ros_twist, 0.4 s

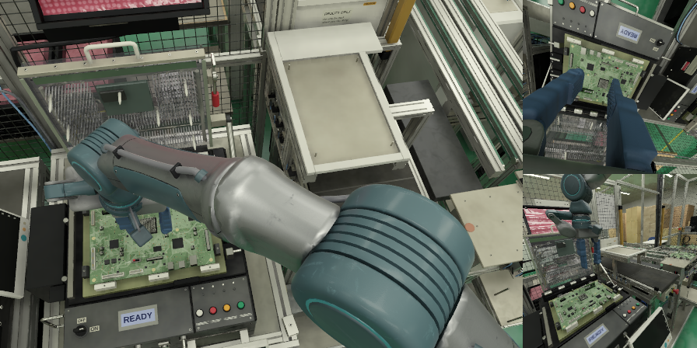R 541 492 1119, 2 6 -100, 0 100 6, 41. Camera 219 367 1841, 47 -14 -87, -19 -98 5

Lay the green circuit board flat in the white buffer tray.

twist: {linear: {x: 0.127, y: 0.044, z: -0.197}, angular: {x: 0.07, y: -0.02, z: 0.00}}
gripper: {position: 0.041}
